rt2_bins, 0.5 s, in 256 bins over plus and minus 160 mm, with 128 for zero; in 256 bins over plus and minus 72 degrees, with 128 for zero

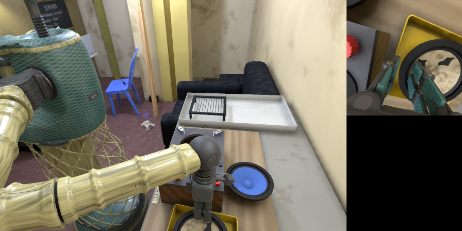R 793 -325 960, 1 -8 -100, 8 -99 8, 28. Base. Camera 854 -664 1551, -30 78 -56, 95 31 -8

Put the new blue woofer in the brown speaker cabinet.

0 128 129 155 128 128 128 191 128 128 128
